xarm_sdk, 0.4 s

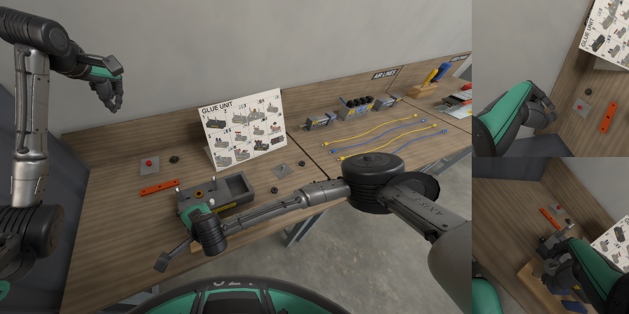R 281 116 109, 0 0 -100, 82 57 1, 26, tips 15 25 125, 25 67 125, 6 66 125, -10 41 57, -22 41 52. L 521 321 401, 3 26 -97, -99 14 0, 0, tips 15 -38 124, 16 -56 125, 7 -43 75, -10 -40 66, -22 -39 60. Base. Head -2 47. Camera 83 -2 658, 68 -2 -74, -3 -100 0
right.set_servo_cartesian([281.2, 115.9, 109.1, 179.7, 0.0, 125.1])
right.set_gripper_position(232)
right.move_thumb(14.9, 25.4, 124.6)
right.move_index(24.7, 67.2, 125.3)
right.move_middle(6.2, 66.1, 124.9)
right.move_ring(-10.0, 41.3, 56.7)
right.move_little(-21.5, 41.0, 51.7)
left.set_servo_cartesian([520.7, 320.6, 400.5, 179.9, 15.1, -97.9])
left.set_gripper_position(0)
left.move_thumb(15.4, -37.7, 124.3)
left.move_index(16.0, -56.2, 125.3)
left.move_middle(6.5, -43.2, 74.7)
left.move_ring(-10.2, -40.2, 66.5)
left.move_little(-21.6, -39.2, 59.8)
base.move(0.0, 0.0, 0.0)
head.move(-1.8, 47.1)

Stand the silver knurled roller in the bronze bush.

right.set_servo_cartesian([307.2, 118.4, 175.9, 179.6, 0.1, 122.5])
right.set_gripper_position(104)
right.move_thumb(17.5, 50.7, 116.5)
right.move_index(22.6, 54.9, 121.9)
right.move_middle(5.9, 55.2, 120.2)
right.move_ring(-10.2, 43.5, 55.4)
right.move_little(-21.3, 41.4, 50.8)
left.set_servo_cartesian([520.4, 320.4, 400.7, 179.9, 15.1, -97.8])
left.move_thumb(15.4, -37.5, 124.3)
left.move_index(16.2, -55.9, 125.9)
left.move_ring(-9.8, -40.3, 66.2)
left.move_little(-21.3, -39.5, 59.7)
base.move(0.0, 0.2, 0.0)
